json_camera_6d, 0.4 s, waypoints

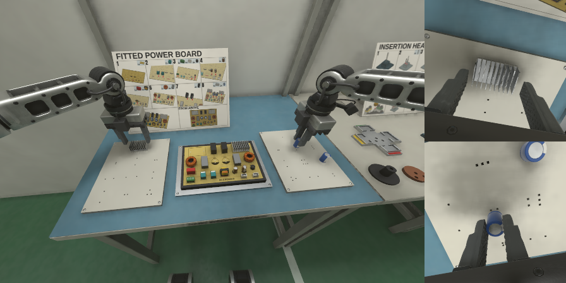R 302 -6 526, 0 70 72, 10 71 -69, 20. L -266 -6 535, 0 70 71, 100 -7 7, 68. Base. Head -2 46. Camera 430, 0 -70 -72
{"right": {"position": [0.302, -0.006, 0.526], "rotation": [0.995, -0.075, 0.069, 0.102, 0.714, -0.693], "gripper": 0.020}, "left": {"position": [-0.266, -0.006, 0.535], "rotation": [-0.100, -0.711, 0.697, 0.995, -0.070, 0.071], "gripper": 0.068}, "base": [0.000, 0.000, 0.000], "head": [-0.042, 0.798]}

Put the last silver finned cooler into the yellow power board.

{"right": {"position": [0.167, -0.009, 0.476], "rotation": [0.995, -0.075, 0.071, 0.103, 0.713, -0.693], "gripper": 0.000}, "left": {"position": [-0.266, -0.006, 0.535], "rotation": [-0.100, -0.711, 0.697, 0.995, -0.070, 0.071], "gripper": 0.068}, "base": [0.000, 0.000, 0.000], "head": [-0.042, 0.797]}
